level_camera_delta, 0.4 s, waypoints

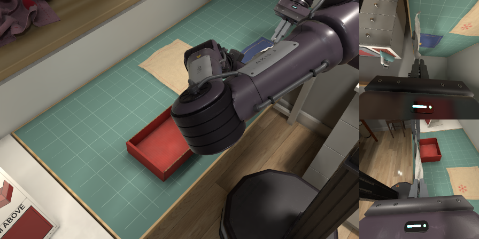R 331 711 886, -51 64 -57, -75 0 67, 4. L 206 709 747, 52 61 59, -75 -1 67, 2. Base. Camera 979, 2 79 61, 100 -3 0

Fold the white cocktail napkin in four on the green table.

R506500507499500502502 L500500500500500500498 B500500500
